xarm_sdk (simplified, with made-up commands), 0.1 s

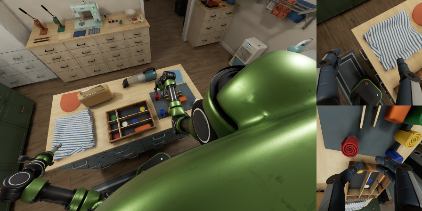R 545 -353 135, -15 22 -96, -98 -13 12, 29, tips 0 -23 145, 12 22 146, -12 23 146. L 466 433 245, 40 31 -86, 63 -77 1, 126, tips 0 75 145, 12 -74 147, -12 -74 147. Base. Head -34 60. Camera 90 -39 933, 41 -28 -87, -56 -83 0
right.set_servo_cartesian([545.4, -353.2, 134.9, 172.7, 13.4, -84.3])
right.set_gripper_position(193)
right.move_thumb(0.0, -23.3, 145.2)
right.move_index(11.5, 22.3, 146.2)
right.move_middle(-11.5, 22.6, 146.1)
left.set_servo_cartesian([466.4, 433.2, 245.0, 179.5, -30.4, 39.5])
left.set_gripper_position(850)
left.move_thumb(0.0, 75.2, 145.4)
left.move_index(11.5, -74.1, 146.5)
left.move_middle(-11.5, -74.1, 146.5)
base.move(0.0, 0.0, 0.0)
head.move(-34.1, 60.2)

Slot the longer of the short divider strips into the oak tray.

right.set_servo_cartesian([544.8, -424.8, 127.9, 172.8, 14.6, -96.6])
right.set_gripper_position(195)
right.move_thumb(0.0, -23.6, 145.2)
right.move_index(11.5, 22.4, 146.1)
right.move_middle(-11.5, 22.7, 146.1)
left.set_servo_cartesian([466.6, 433.0, 245.0, 179.5, -30.4, 39.5])
base.move(-0.2, 0.1, 0.0)
head.move(-34.0, 60.2)
